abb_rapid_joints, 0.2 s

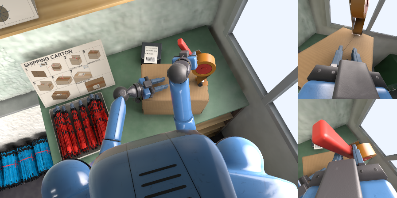R joints -12 22 127 -34 -105 -4, 584 -235 420, 66 -42 -62, -26 -91 33, 33. L joints -17 13 86 72 -63 -74, 547 -124 247, 23 -95 -20, -97 -23 0, 30. Torso joints 741. Base. Camera 15 24 1416, 37 -5 -93, -14 -99 0
T_ROB_R: MoveAbsJ [-11.5,22.3,127.4,-34.0,-104.6,-3.6], vmax, fine, tool0;
T_ROB_R: g_MoveTo 32.8;
T_ROB_L: MoveAbsJ [-17.1,12.8,86.1,71.7,-62.7,-73.6], vmax, fine, tool0;
T_ROB_L: g_MoveTo 30.4;
Set_torso [740.9];
Set_base [0.0,0.0,0.0];

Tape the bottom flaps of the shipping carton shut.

T_ROB_R: MoveAbsJ [-15.5,24.2,123.3,-36.1,-104.6,0.0], vmax, fine, tool0;
T_ROB_R: g_MoveTo 0.0;
T_ROB_L: MoveAbsJ [-19.6,8.1,90.9,70.7,-54.3,-71.1], vmax, fine, tool0;
T_ROB_L: g_MoveTo 30.3;
